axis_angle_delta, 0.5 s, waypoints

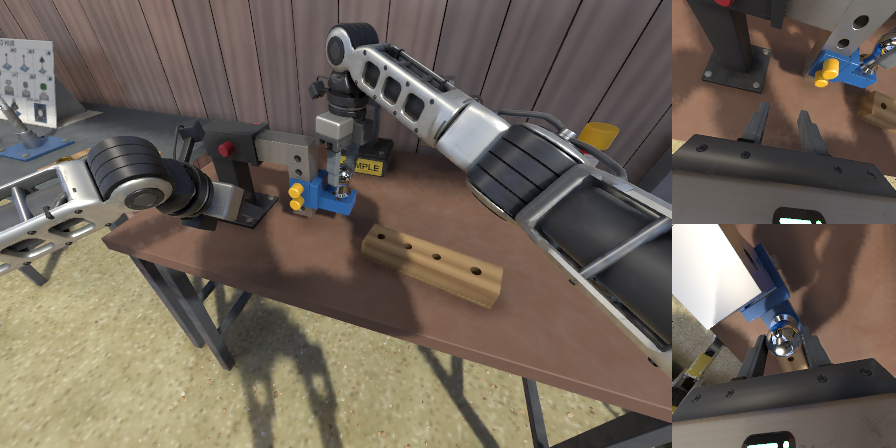R 590 -70 148, 3 5 -100, 73 -68 -2, 46. L 525 116 124, 63 -28 -72, -41 -91 0, 40. Base. Camera 124 -9 419, 76 -8 -65, -11 -99 0

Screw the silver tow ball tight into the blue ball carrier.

right position: 0.1 0.0 0.0; rotation: -0.04 -0.05 1.00 41.4; gripper: 6.1
left position: 0.0 0.0 0.0; rotation: -0.43 -0.32 -0.84 0.1
base: -0.1 0.0 0.0
